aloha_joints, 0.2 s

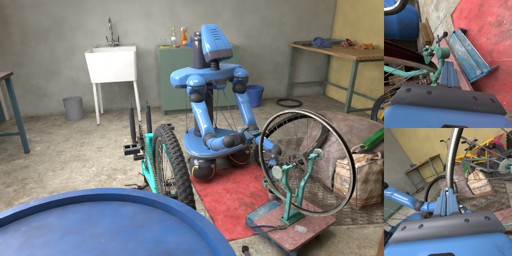R joints 19 48 71 97 -105 134, 645 -180 575, 4 100 -3, 97 -4 -24, 5. L joints -16 34 56 47 -54 29, 701 -98 239, 41 -73 -54, -27 47 -84, 0. Torso joints 10. Base. Camera 1730 -1416 1270, -76 53 -38, 58 81 -2
[-0.279, 0.593, 0.983, 0.819, -0.935, 0.513, 0.00, 0.326, 0.832, 1.243, 1.690, -1.834, 2.335, 0.06, 0.010, 0.000, 0.000, 0.000]

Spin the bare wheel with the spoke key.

[-0.278, 0.591, 0.987, 0.821, -0.934, 0.513, 0.00, 0.320, 0.827, 1.245, 1.682, -1.837, 2.325, 0.00, 0.010, 0.000, 0.000, 0.000]
